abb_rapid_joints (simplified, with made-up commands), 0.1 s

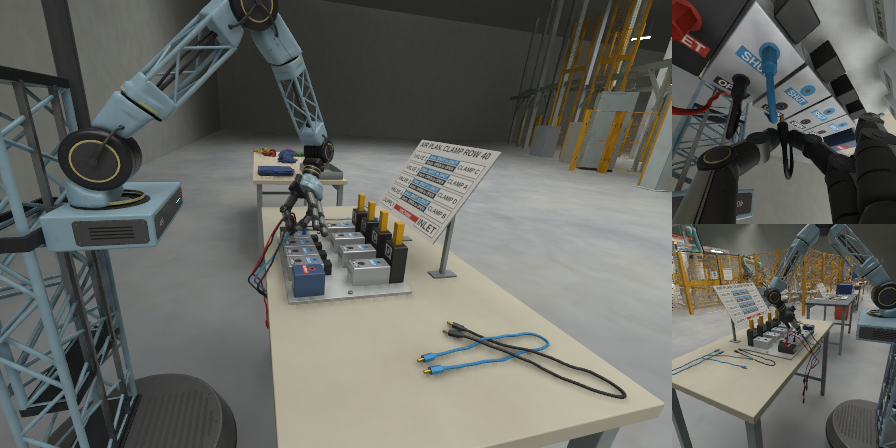R joints -5 38 20 113 -30 70 92, 521 90 976, -37 -47 -80, 70 -71 9, 6, tips 0 -16 175, 30 101 174, 0 13 178, -30 102 173. Torso joints 553. Base. Camera 377 -852 1309, 27 91 -32, 96 -27 5
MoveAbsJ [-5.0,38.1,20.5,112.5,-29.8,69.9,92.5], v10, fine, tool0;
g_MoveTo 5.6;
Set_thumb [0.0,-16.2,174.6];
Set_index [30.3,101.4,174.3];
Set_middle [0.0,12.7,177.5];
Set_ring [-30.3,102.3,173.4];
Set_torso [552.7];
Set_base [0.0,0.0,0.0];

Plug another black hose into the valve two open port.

g_MoveTo 0.0;
Set_thumb [0.0,14.0,158.2];
Set_index [30.3,108.0,169.9];
Set_middle [0.0,-32.7,146.8];
Set_ring [-30.3,102.0,173.5];
Set_base [0.1,0.0,0.0];
